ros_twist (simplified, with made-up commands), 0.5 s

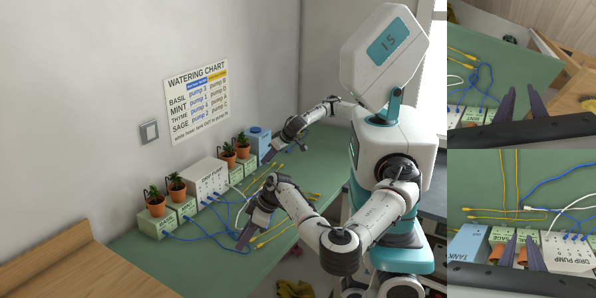R 465 -335 154, 53 -27 -80, 50 87 4, 23. L 497 231 155, 47 0 -88, 1 100 1, 31. Base. Camera 329 1154 955, 19 -88 -44, -98 -19 -6

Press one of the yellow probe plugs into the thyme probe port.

right_twist: {linear: {x: -0.020, y: -0.211, z: -0.067}, angular: {x: 0.20, y: 0.06, z: -1.08}}
right_gripper: {position: 0.020}
left_twist: {linear: {x: 0.000, y: 0.000, z: 0.000}, angular: {x: 0.00, y: 0.00, z: 0.00}}
left_gripper: {position: 0.031}
cmd_vel: {linear: {x: 0.000, y: 0.000}, angular: {z: 0.000}}
